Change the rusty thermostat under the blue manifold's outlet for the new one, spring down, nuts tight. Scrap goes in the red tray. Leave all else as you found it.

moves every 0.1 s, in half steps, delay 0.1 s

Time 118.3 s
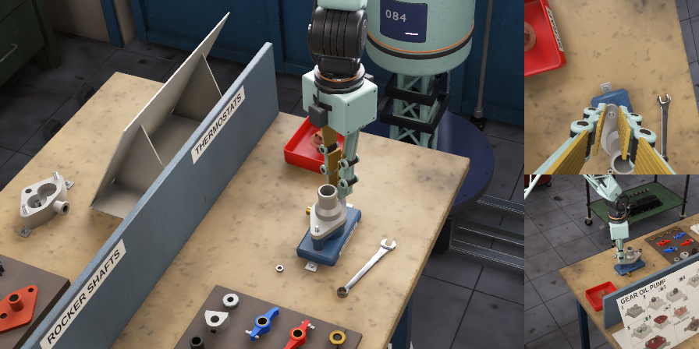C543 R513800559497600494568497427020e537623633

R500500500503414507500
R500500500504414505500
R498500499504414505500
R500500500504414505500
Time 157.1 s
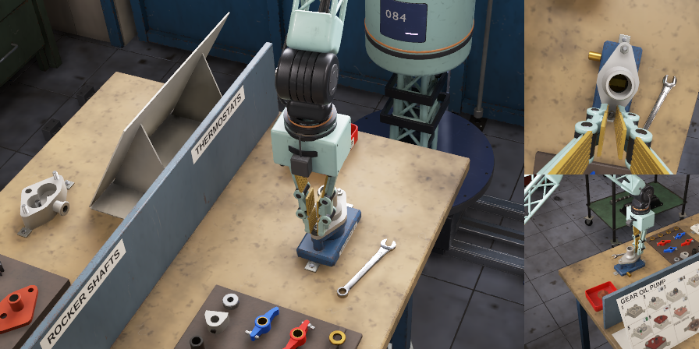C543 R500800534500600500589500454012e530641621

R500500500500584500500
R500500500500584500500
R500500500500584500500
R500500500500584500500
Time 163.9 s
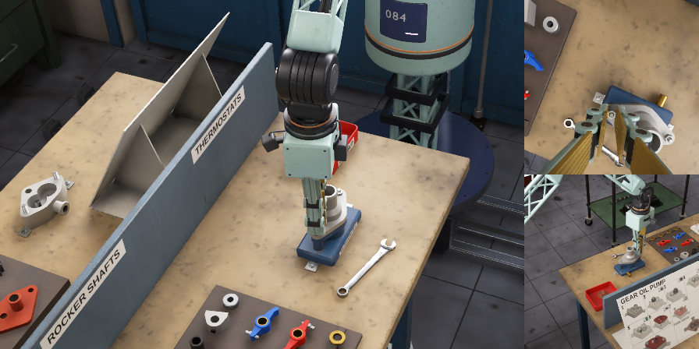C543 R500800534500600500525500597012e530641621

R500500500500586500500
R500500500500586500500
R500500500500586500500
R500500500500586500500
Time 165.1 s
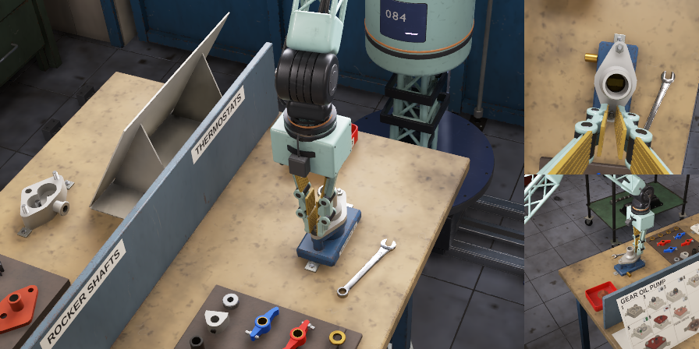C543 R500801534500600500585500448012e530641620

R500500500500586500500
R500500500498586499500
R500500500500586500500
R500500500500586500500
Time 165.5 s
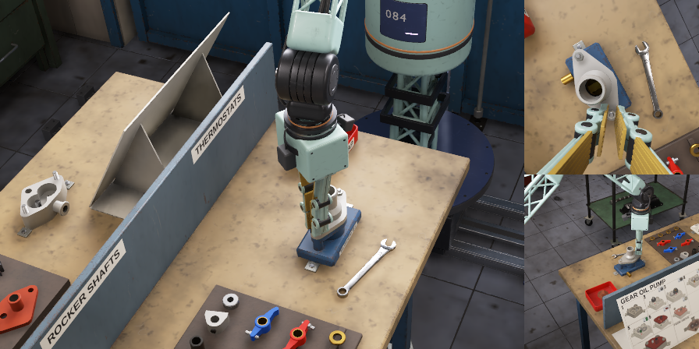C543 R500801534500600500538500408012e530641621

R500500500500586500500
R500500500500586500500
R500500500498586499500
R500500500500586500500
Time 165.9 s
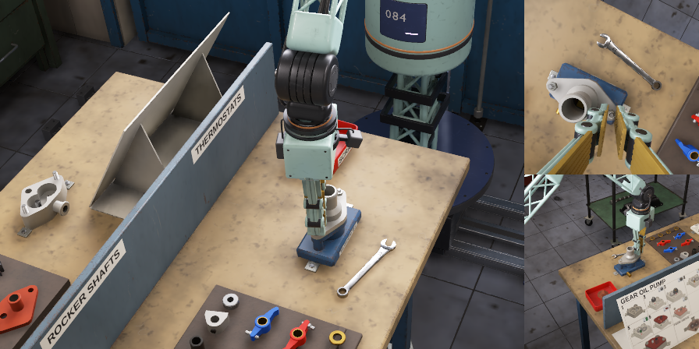C543 R500801534500600500478500403012e530641620

R500500500500586500500
R500500500501586498500
R500500500498586499500
R500500500498586499500
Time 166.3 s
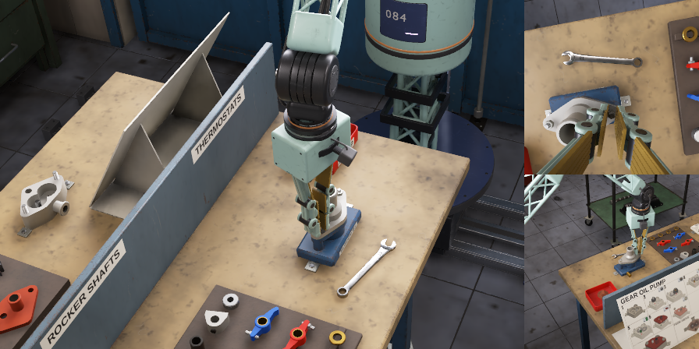C543 R500801534500600500425500434012e530642620

R500500500500586500500
R500500500502586501500
R500500500500584500500
R500500500500558500500
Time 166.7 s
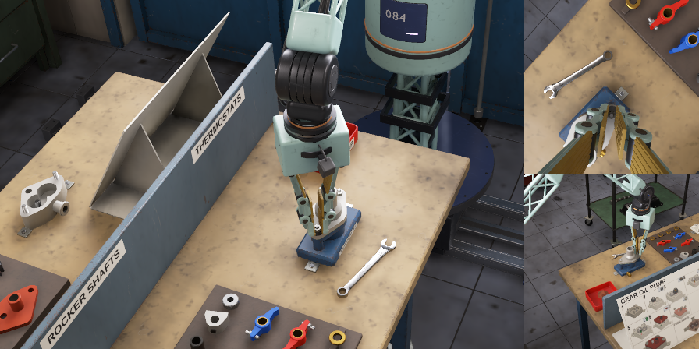C543 R500801534500600500400500490012e530641620

R500500500500526500500
hold
hold
R500500500500498500510
R500500500500498500508
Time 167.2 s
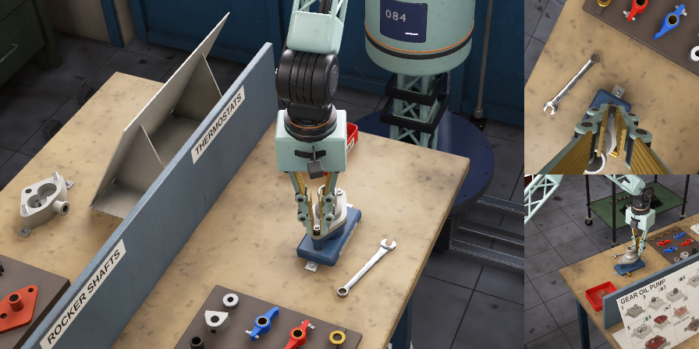C543 R500801534500600500400500509012e530641620

hold
hold
hold
hold
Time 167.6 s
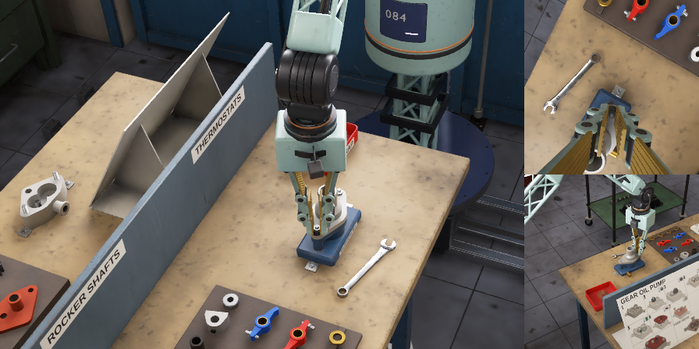C543 R500801534500600500400500508013e530641620

hold
hold
R500500500500498500500
R500500500501474498500
R498500499502442497500
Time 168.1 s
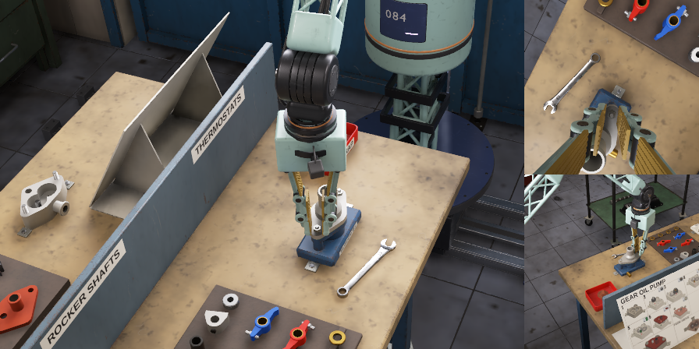C543 R500801534500600500400500506020e530641620

R498498499505422496500
R500498497506416495500
R501500498505416493500
R498502499505416493500
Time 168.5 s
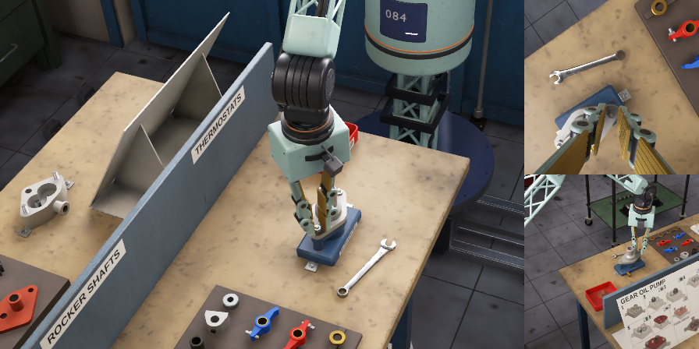C543 R500800534502600504412504453020e529644619

R499500502502416494500
R500498500499414494500
R500498500496414495500
R500500500496414495500
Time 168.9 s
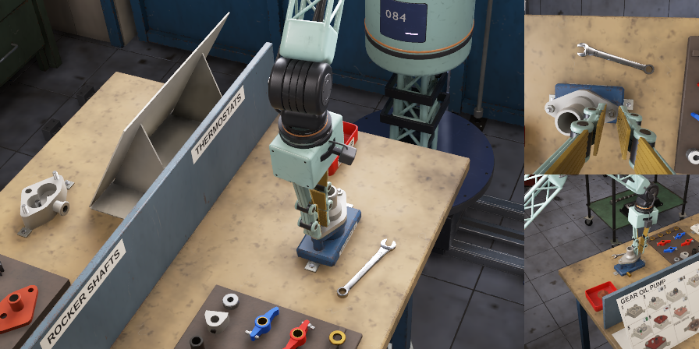C543 R500800534503600506455507411020e529646618

R500500500497414493500
R500500500499414494500
R500500500498414496500
R500500500496414495500
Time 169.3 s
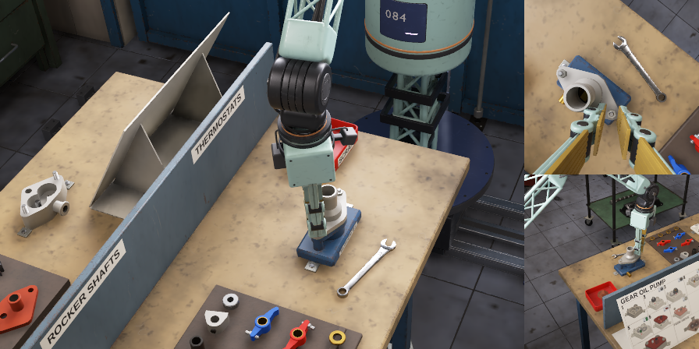C543 R500800534503600507515506401020e529646618

R500500500496414495500
R500500500497414493500
R502500501499414494500
R500500500498414496500
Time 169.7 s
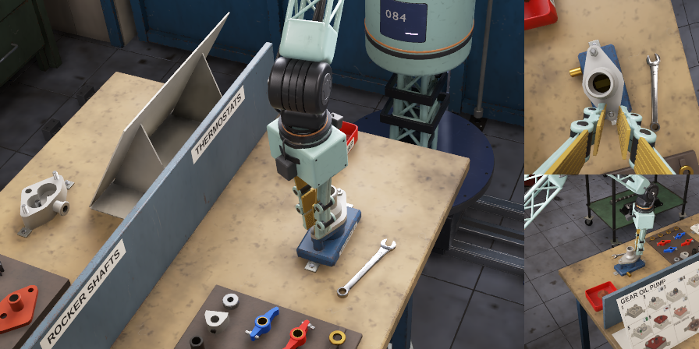C543 R500800534504600506570502429020e529646618

R500500500496414495500
R500500500496414495500
R498500499496414495500
R500500500498414496500
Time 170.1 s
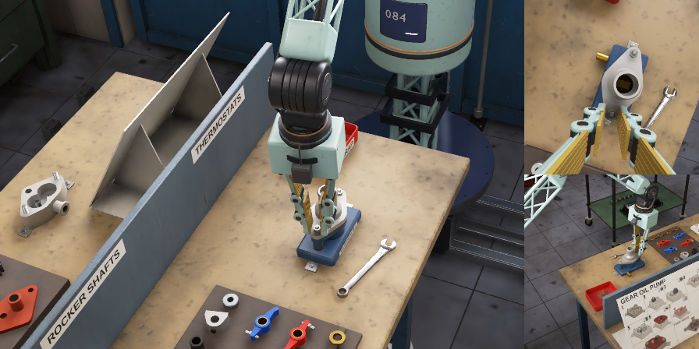C543 R500800534503600506599498483020e529646618

R500500500499414494500
R500500500499414494500
R500500500497414493500
R500500500496414495500
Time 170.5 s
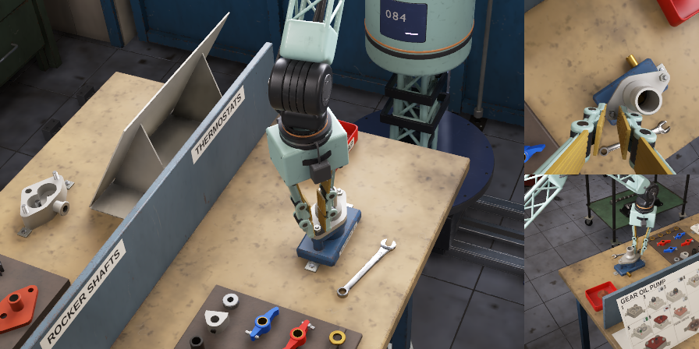C543 R500800534503600507590494544020e529646618

R500500500496414495500
R500500500496414495500
R500500500496416495500
R500500500494416498500
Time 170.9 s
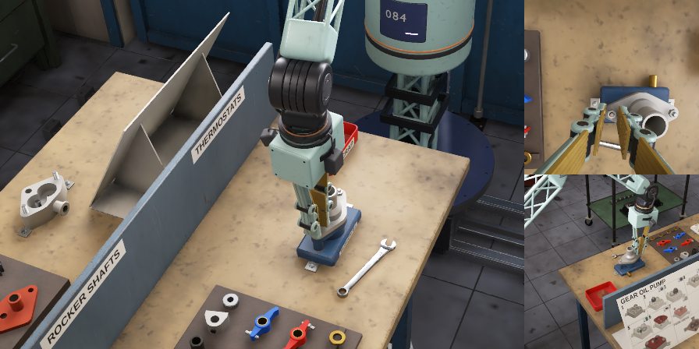C543 R500800534503600506547493588020e529646618

R502502501493416500500
R502502501492416501500
R500502503494418501500
R502502501494420501487
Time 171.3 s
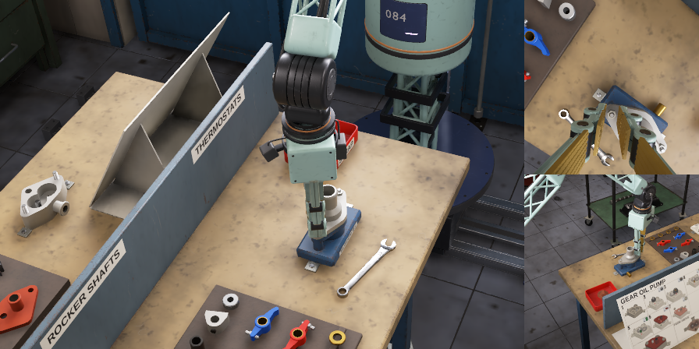C543 R500801534501600502489498599020e530643619

R500500500494444501500
R500500500497476500500
hold
hold
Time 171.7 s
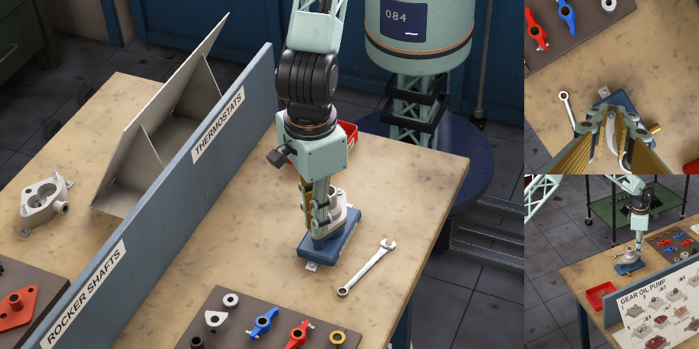C543 R500801534500600500458500591013e530641620

R500500500500500500500
R500500500500502500500
R500500500500528500500
R500500500500562500500
R500500500500582500500
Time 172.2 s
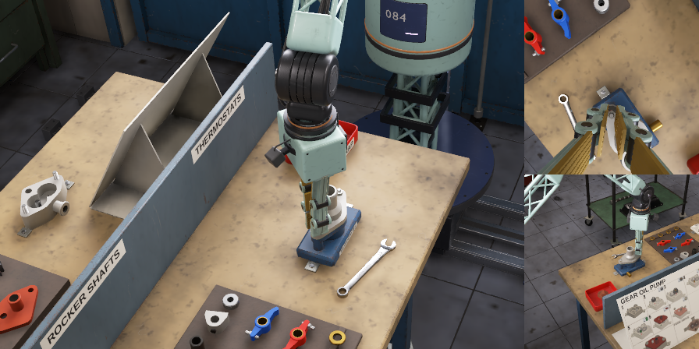C543 R500801534500600500470500595012e530641620

R500500500500586500500
R500500500500586500500
R500500500500586500500
R500500500500586500500
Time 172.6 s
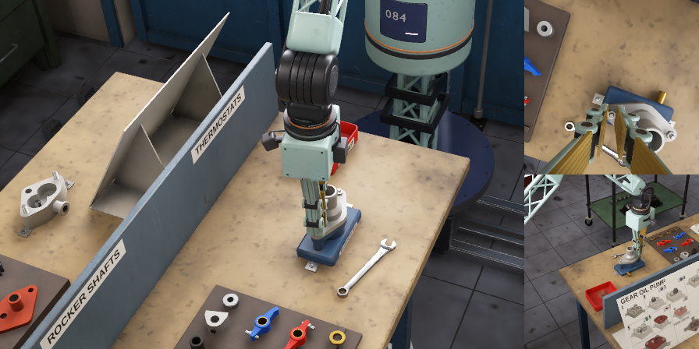C543 R500801534500600500531500595012e530642620

R500500500500586500500
R500500500500586500500
R500500500500586500500
R500500500500586500500
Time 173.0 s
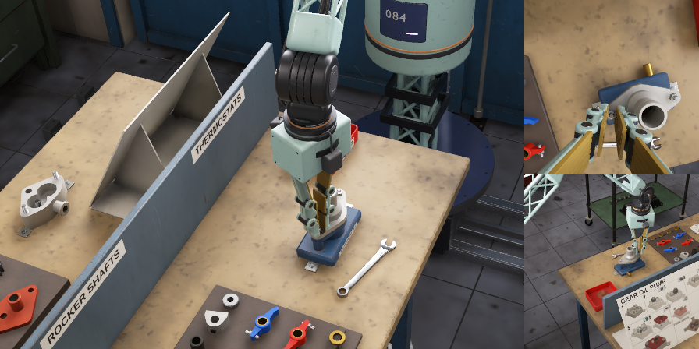C543 R500801534500600500580500559012e530642620

R500500500500586500500
R500500500500586500500
R500500500500586500500
R500500500500586500500
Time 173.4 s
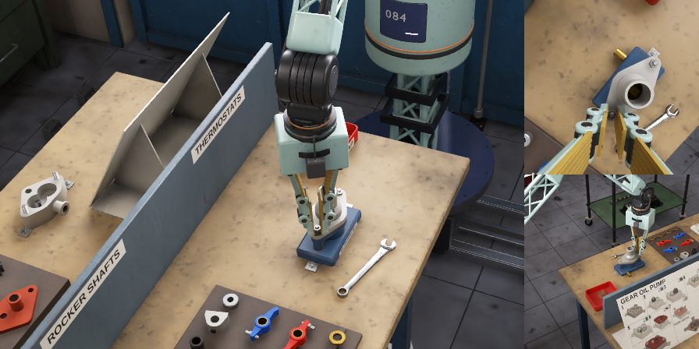C543 R500801534500600500600500501012e530642620

R500500500500586500500
R500500500500586500500
R500500500500586500500
R500500500500586500500
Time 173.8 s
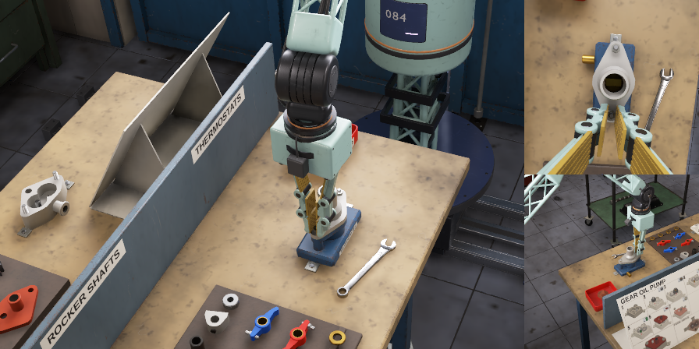C543 R500801534500600500582500443012e530642620

R500500500500586500500
R500500500500588500500
R500500500500586500500
R500500500500586500500
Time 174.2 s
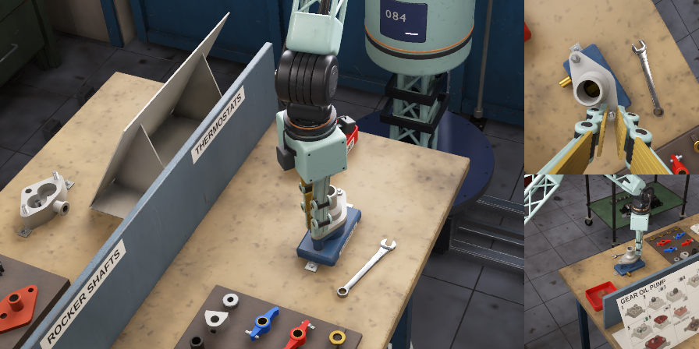C543 R501801534500600500532500405012e530642620

R500500500500586500500
R500500500500586500500
R500500500500586500500
R500500500500586500500
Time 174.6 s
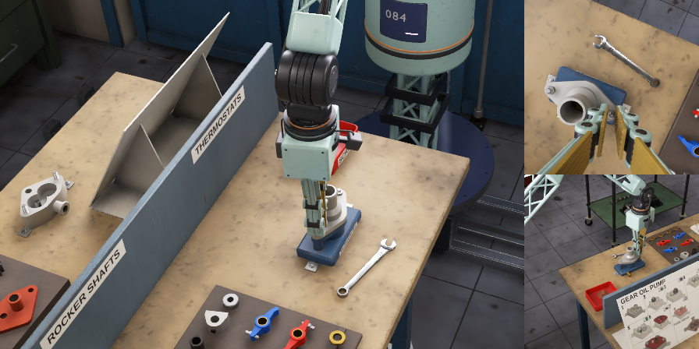C543 R501801534500600500472500404012e530642620

R500500500500586500500
R500500500500586500500
R500500500500586500500
R500500500500586500500
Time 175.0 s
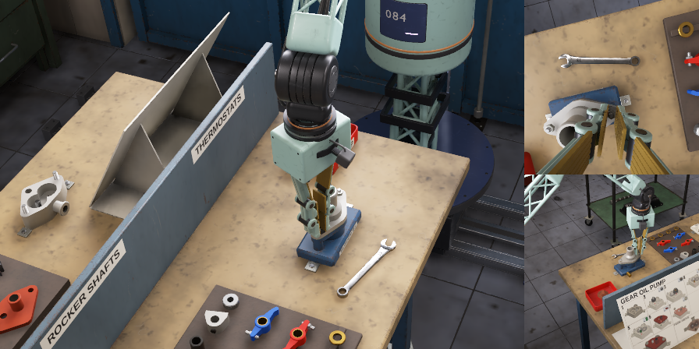C543 R500801534500600500421500439012e530642620

R500500500500586500500
R500500500500586500500
R500500500500576500510
R500500500500546500508
